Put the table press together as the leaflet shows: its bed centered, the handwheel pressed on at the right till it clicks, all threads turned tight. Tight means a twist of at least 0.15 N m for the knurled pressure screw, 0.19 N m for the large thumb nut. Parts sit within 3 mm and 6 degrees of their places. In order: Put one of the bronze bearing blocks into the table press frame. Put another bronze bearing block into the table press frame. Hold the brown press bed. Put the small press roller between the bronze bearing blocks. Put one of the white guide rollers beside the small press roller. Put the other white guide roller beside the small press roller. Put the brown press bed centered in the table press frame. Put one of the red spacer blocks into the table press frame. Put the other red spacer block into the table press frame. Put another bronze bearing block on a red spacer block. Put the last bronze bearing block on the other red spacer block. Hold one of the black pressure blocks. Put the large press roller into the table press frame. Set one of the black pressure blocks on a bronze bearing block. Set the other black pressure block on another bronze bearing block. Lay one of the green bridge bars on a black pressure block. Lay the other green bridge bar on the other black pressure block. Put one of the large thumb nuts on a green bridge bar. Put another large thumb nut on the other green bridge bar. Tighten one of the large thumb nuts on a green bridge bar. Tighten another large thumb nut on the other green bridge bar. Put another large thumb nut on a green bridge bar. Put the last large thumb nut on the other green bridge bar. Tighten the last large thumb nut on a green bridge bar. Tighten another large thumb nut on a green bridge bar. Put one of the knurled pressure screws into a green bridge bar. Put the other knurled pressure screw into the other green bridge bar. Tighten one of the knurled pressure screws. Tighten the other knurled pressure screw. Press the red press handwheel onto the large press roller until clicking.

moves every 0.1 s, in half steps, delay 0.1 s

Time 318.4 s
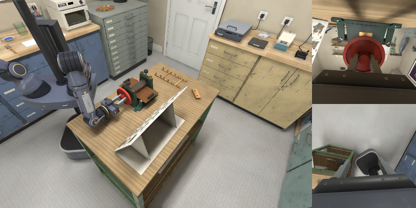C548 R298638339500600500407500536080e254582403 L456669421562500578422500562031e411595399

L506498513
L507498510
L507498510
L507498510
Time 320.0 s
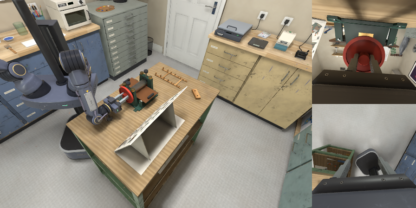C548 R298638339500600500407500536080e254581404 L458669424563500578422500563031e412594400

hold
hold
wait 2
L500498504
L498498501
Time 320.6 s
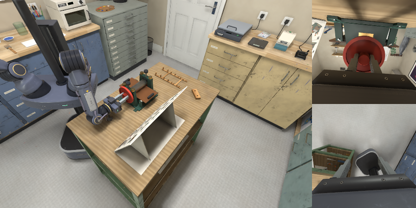C548 R298638339500600500407500536080e254582403 L459669424563500578422500563031e412594400

L495498498
L494498496
hold
hold
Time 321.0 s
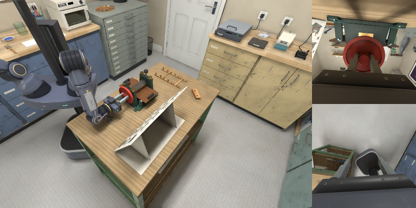C548 R298638339500600500407500536080e254582403 L458669424563500578422500563031e412594400

hold
L499498503
L501498506500498500513
hold
L501498506
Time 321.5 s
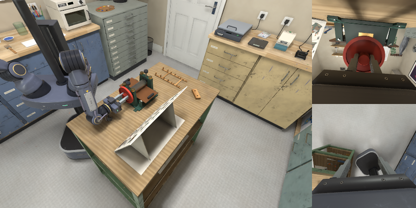C548 R298638339500600500407500536080e254582403 L458669424563501578422500563031e412594400

hold
hold
hold
L502500504500500500500
L493500495
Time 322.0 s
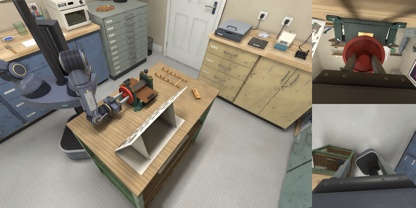C548 R298638339500600500407500536080e254582403 L458669424562500578422500562044e412594400

L480500476
L472492460492500506536
L476478454477500517500
L481474447465500528500
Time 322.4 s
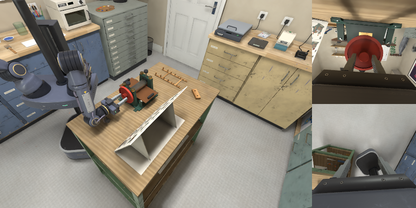C548 R298638338500600500407500536080e254582403 L454668418562506578422500562044e410590403

L479480433455500535500
L478488431458500533500
L482494440466500527500
L490498465479500517500
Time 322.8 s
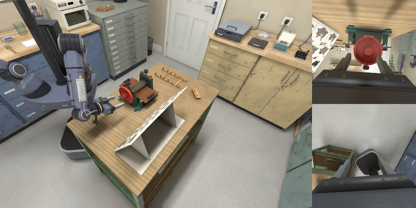C548 R298638339500600500407500536080e254582403 L450664404556543571422499562080e410581416

L496498487
hold
hold
hold
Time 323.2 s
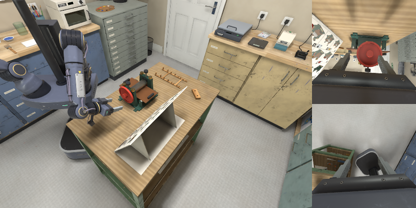C548 R298638339500600500407500536080e254582403 L449664401554550568422499562080e411580417

hold
hold
hold
hold
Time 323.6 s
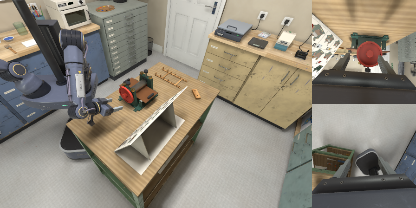C548 R298638339500600500407500536080e254582403 L449664401554550568422499562080e411580417

hold
hold
hold
hold
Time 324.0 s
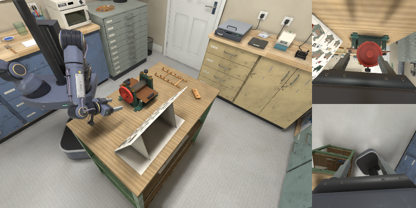C548 R298638339500600500407500536080e254582403 L449664401554550568422499562080e411580417

done
